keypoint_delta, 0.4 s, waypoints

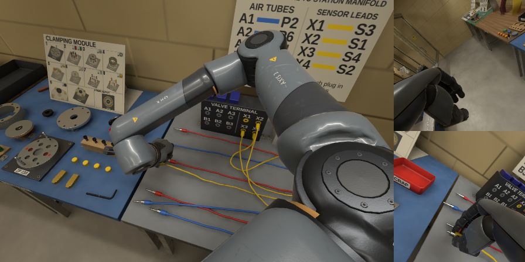R -129 547 353, -8 100 4, 39 0 92, 7, tips 16 35 123, 24 58 125, 6 60 124, -14 42 57. L -541 102 -218, -1 100 0, 99 1 -14, 22, tips 16 -28 124, 25 -66 124, 6 -66 124, -13 -40 66. Base. Head -35 48. Camera 611, 0 74 67, 100 0 0

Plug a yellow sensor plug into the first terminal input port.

R550443474501500512507501491t505530486i498481492m500487494r500499500 L500500500505500499496500500t500500500i500500500m500500500r500500499 B500500500
